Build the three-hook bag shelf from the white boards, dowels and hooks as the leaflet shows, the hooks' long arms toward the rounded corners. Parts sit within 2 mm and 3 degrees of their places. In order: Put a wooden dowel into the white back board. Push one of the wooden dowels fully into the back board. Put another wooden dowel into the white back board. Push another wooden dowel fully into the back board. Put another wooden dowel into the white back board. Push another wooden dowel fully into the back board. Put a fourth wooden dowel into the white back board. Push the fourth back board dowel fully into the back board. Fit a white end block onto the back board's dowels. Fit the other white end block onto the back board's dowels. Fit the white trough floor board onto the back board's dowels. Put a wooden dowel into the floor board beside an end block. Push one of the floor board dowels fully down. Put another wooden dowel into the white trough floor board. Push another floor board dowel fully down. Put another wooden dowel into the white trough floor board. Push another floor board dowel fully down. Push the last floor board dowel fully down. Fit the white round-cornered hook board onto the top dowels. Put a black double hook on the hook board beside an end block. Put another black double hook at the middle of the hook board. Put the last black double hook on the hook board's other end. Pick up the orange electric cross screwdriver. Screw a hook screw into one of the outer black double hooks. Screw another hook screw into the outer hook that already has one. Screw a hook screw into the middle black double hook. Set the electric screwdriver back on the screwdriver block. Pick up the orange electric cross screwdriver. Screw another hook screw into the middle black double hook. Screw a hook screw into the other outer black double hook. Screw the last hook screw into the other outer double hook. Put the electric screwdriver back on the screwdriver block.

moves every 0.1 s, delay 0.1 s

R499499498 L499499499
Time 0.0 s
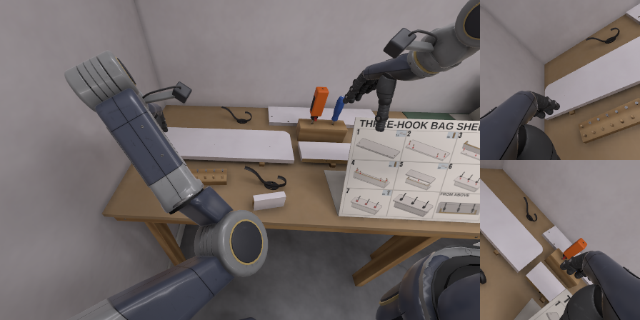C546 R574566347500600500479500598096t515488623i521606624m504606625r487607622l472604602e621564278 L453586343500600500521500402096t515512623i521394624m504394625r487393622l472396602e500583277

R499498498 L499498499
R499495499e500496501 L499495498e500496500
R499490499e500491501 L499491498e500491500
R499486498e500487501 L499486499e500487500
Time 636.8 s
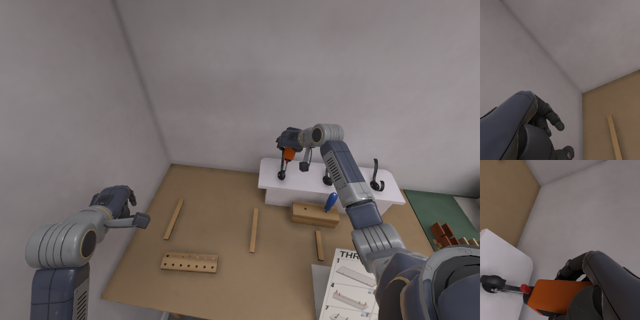C546 R552639394526584547412501548036t508519624i522569625m505570624r487564621l472566609e581617289 L430625317495597526520526406013t515473624i515433626m506457574r490459566l478461560e432636223

R500500498
R500500498
hold
hold
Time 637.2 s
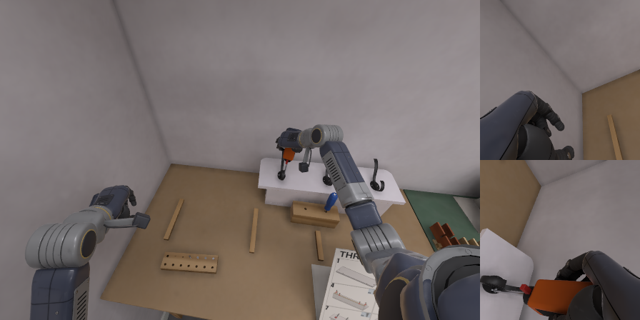C546 R552640394526584547412501548036t508519624i522569625m505570624r487564621l472566609e581617289 L430625317495597525520526406013t515473624i515433626m506457574r490459566l478461560e432636223

hold
R499503498
R500506499
R500506498
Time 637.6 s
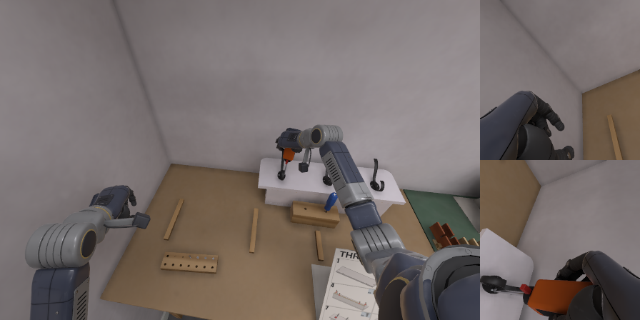C546 R552640395526584547412501548035t507519624i522569624m505570624r487564621l472566609e581618289 L430625317495597526520526406013t515473624i515433626m506457574r490459566l478461560e432636223

R500506498
hold
Rm500485494l501501500
hold
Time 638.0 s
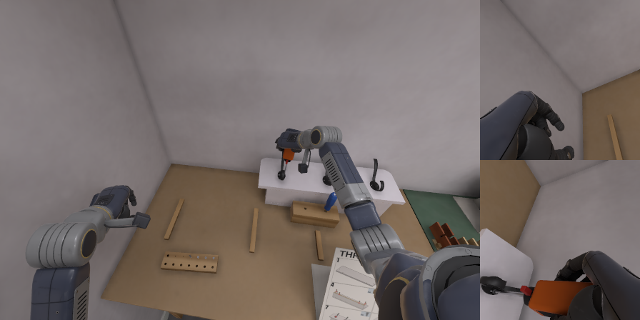C546 R552640395526584548412500548035t506519624i522568624m505571624r487564621l472566609e581618290 L430625317495597526520526406013t515473624i515433626m506457574r490459566l478461560e433636223

hold
Rl500499500
hold
R501511498
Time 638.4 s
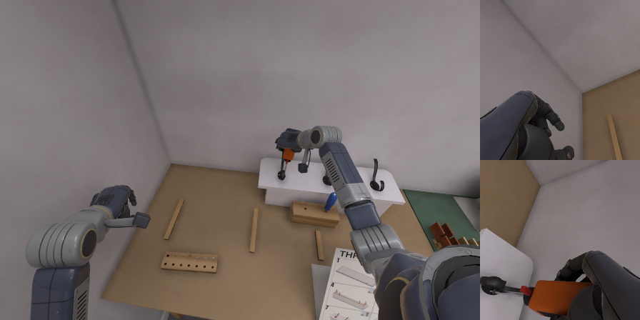C546 R552641395526584548412500548035t506519624i522568624m505570624r487564621l473567609e581618289 L430625317495597526520526406013t515473624i515433626m506457574r490459566l478461560e432636223

R501517498
R501519497t512539488l499500500
R502519497t514541486i498483496m499490499r500498499
R503519498
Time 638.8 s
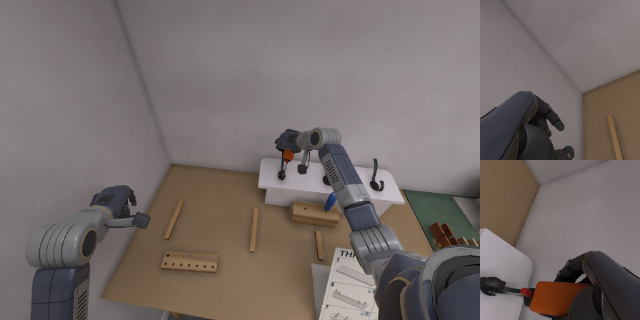C546 R552641396526583549412499548035t503519623i522567623m505570623r487564621l472566609e581618290 L430625318495596526520526406013t515473624i515433626m506457574r490459566l478461560e433636224

R503519498
R503519498
R503519498
R503519498
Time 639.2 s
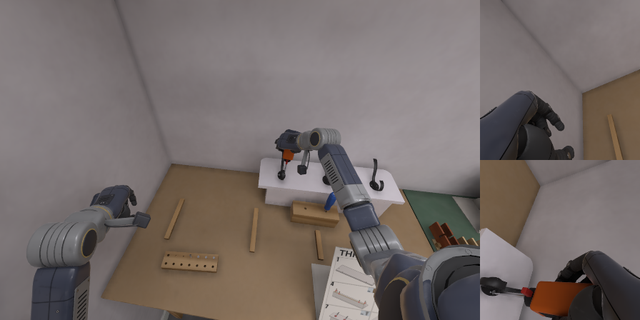C546 R552642396526583549412499548035t503519623i520568624m504571624r487564621l471567609e580618290 L430625318495596526520526406013t515473624i515433626m506457574r490459566l478461560e433636224

R503519498
R503519498
R503519498
R503519498
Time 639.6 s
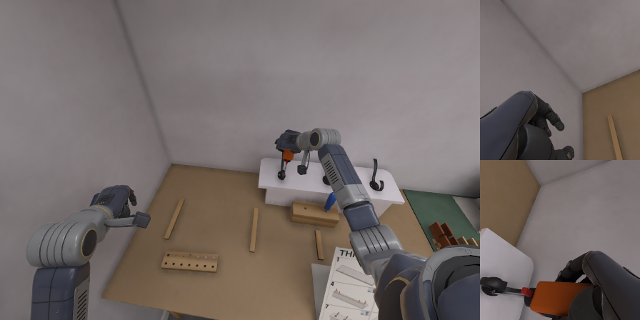C546 R552642396526583549412499547035t503519623i520568624m504571624r487564621l471567609e580618290 L430625318495596526520526406013t515473624i515433626m506457574r490459566l478461560e433636224

hold
R503519498
hold
R503519497
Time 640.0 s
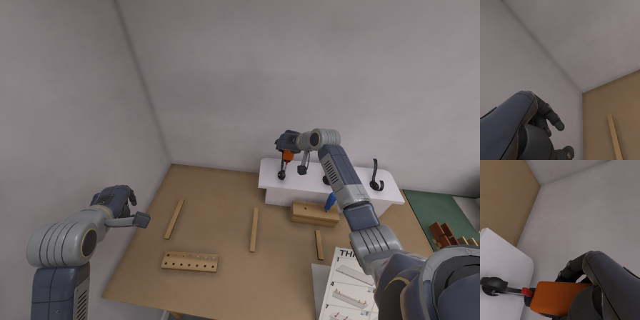C546 R552642397526583549412499547035t503519623i520568624m504571624r487564621l471567609e580619290 L430625318495596526520526406013t515473624i515433626m506457574r490459566l478461560e433636224

hold
R503519498
hold
Ri500483495r501497499l501499500
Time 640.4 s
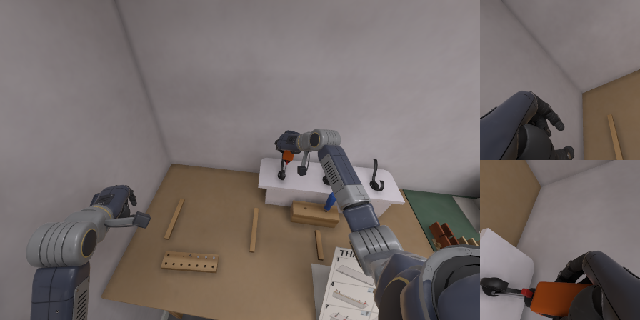C546 R551643396525583550412499547035t502519623i520567624m504571624r487564621l471567609e580619290 L430625318495596526520526406013t515473624i515433626m506457574r490459566l478461560e433636224

R504519497
hold
hold
R504519498
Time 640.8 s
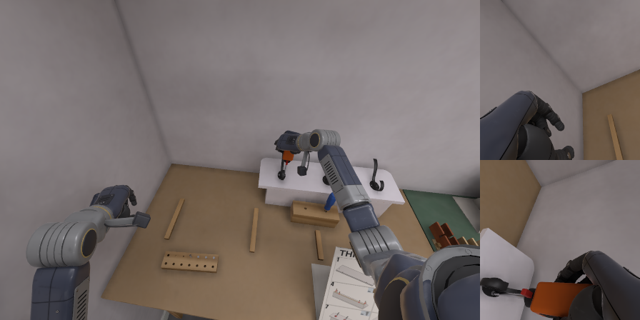C546 R551643396525583550412499547035t502519623i521567624m504571624r487564621l471567609e580619290 L430625318495596526520526406013t515473624i515433626m506457574r490459566l478461560e433636224

hold
R504519497
hold
hold
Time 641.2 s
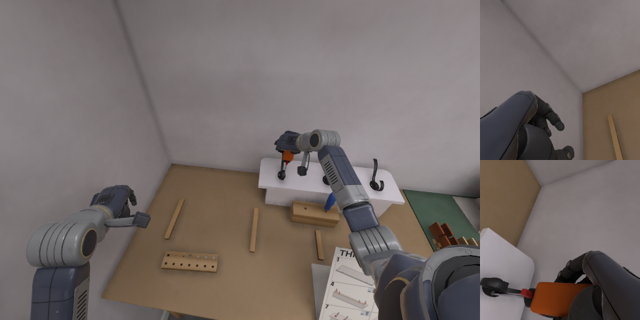C546 R552643397525583550412499547035t502519623i521567624m504571624r487564621l471567609e580619290 L430625318495596526520526406013t515473624i515433626m506457574r490459566l478461560e433636224

hold
hold
hold
hold
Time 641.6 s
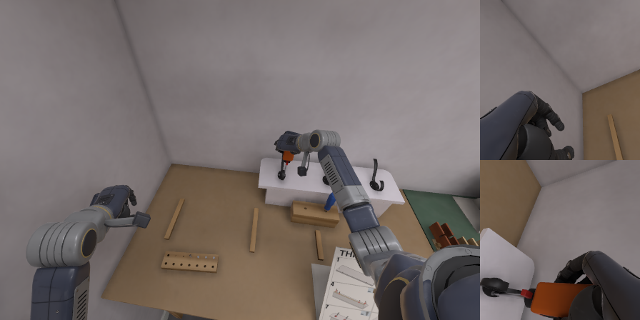C546 R551643396525583550411499546035t501519623i521567624m504571624r487564621l472567609e580619290 L430625318495597526520526406013t515473624i515433626m506457574r490459566l478461560e433636224

hold
hold
hold
R504519497
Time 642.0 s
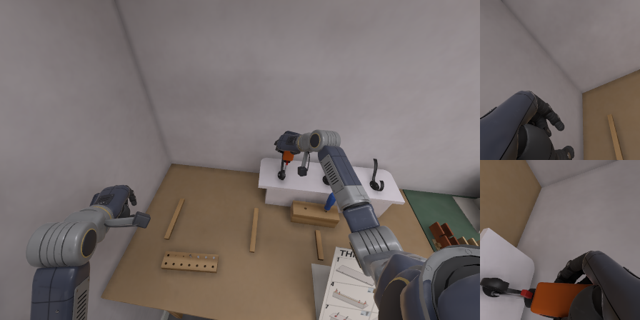C546 R551643396525583550411499546035t501519623i521567624m504571624r487564621l472567609e580619290 L430625318495596526520526406013t515473624i515433626m506457574r490459566l478461560e433636224

hold
hold
hold
hold
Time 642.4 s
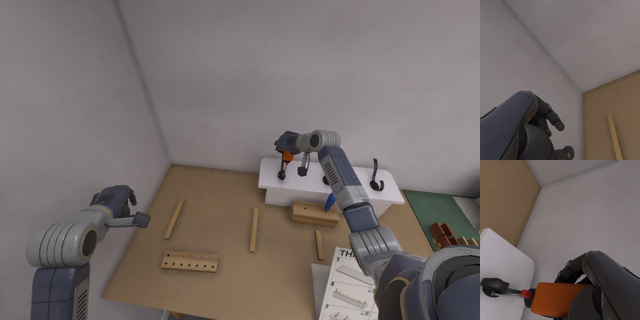C546 R551643397525583550411499546035t501519623i521567624m504571624r487564621l472567609e580619290 L430625318495596526520526406013t515473624i515433626m506457574r490459566l478461560e433636224

R504518498
R504511498
R504504497e503498501
R504497498
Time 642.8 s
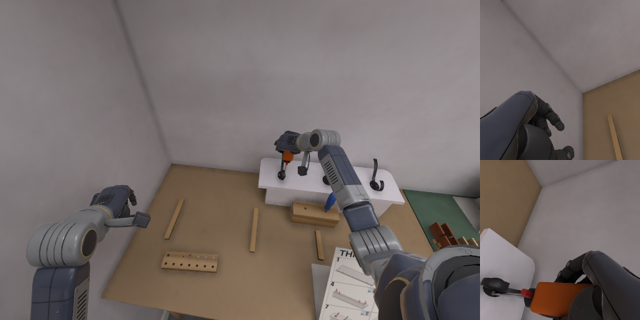C546 R552643396525583549411500546035t503519623i521567624m504571625r487564621l472567609e580619290 L430625318495597526520526406013t515473624i515433626m506457574r490459566l478461560e432636224

R503490498
R501485497t511540486i499481494m500488496
R500482497t507539486i499479493r500498500
R499487497
